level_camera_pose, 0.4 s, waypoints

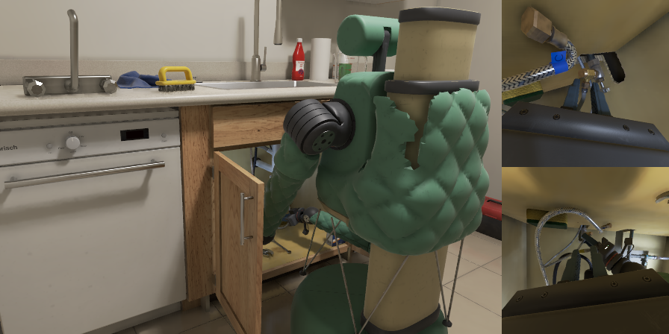R 188 813 1827, -59 38 72, -67 27 -69, 20. L 54 850 1983, 20 52 83, -70 -52 49, 21. Base. Camera 906, 0 28 96, 100 -1 0
R547703707441538572433527431020 L513713746520552583430448549021 B500500500

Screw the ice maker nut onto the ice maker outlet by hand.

L514712745496538592423440521007 B500500501
